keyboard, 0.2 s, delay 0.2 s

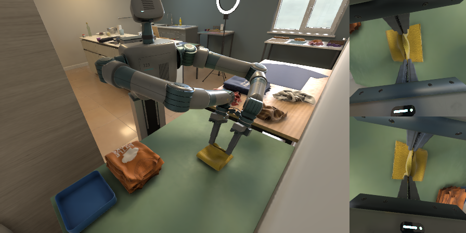R 184 637 656, -26 90 -34, -65 -43 -62, 4. L 257 637 578, -36 90 -24, 66 43 62, 4. Base. Camera 699, -2 57 82, 100 4 0

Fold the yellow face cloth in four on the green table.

R> f1 x4 L> f1 x4
